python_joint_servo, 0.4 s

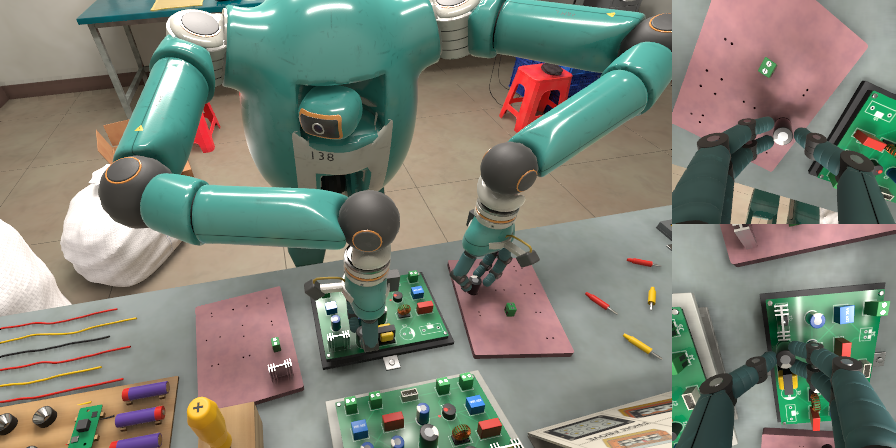R joints 85 35 -67 92 -102 92 75, 471 -41 52, -2 -2 -100, -100 4 2, 11, tips 0 -15 145, 12 13 146, -12 13 146. L joints 92 64 -88 118 -96 72 4, 407 177 44, 0 0 -100, 32 -95 0, 21, tips 0 20 145, 12 -19 146, -12 -19 147. Torso joints 457. Base. Camera 808 -127 594, -73 11 -67, 19 98 -4
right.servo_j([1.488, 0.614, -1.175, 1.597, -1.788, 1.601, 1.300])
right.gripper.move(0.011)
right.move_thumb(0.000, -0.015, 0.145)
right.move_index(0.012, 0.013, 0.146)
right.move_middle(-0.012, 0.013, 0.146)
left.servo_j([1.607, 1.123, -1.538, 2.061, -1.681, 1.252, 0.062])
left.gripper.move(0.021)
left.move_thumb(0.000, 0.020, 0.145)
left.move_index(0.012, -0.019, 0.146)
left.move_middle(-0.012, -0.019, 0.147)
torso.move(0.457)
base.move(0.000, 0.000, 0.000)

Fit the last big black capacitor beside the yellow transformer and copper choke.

right.servo_j([1.476, 0.610, -1.185, 1.586, -1.800, 1.588, 1.293])
right.gripper.move(0.000)
right.move_thumb(0.000, 0.000, 0.138)
right.move_index(0.012, -0.001, 0.141)
right.move_middle(-0.012, 0.000, 0.141)
left.servo_j([1.608, 1.123, -1.537, 2.058, -1.679, 1.253, 0.059])
left.gripper.move(0.013)
left.move_thumb(0.000, 0.018, 0.146)
left.move_index(0.012, -0.012, 0.147)
left.move_middle(-0.012, -0.015, 0.147)
